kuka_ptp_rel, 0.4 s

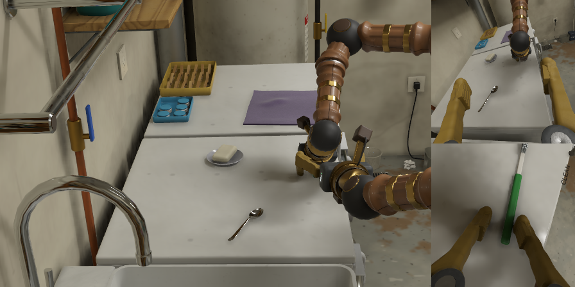R joints 91 29 59 108 66 101 163, 426 -260 19, 13 -66 -74, -98 -20 0, 33. L joints 129 63 32 124 32 -31 44, 406 128 239, 19 -97 -17, -98 -17 -10, 100. Torso joints 420. Camera 498 1319 849, 9 -90 -43, -100 -8 -6

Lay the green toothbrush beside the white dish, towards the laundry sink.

R: PTP_REL {A1 3.42, A2 6.43, A3 -1.23, A4 3.50, A5 -0.64, A6 -0.46, A7 -2.59}
R: GRIP(33.7)
L: PTP_REL {A1 0.10, A2 0.12, A3 -0.11, A4 0.06, A5 -0.09, A6 -0.03, A7 0.01}
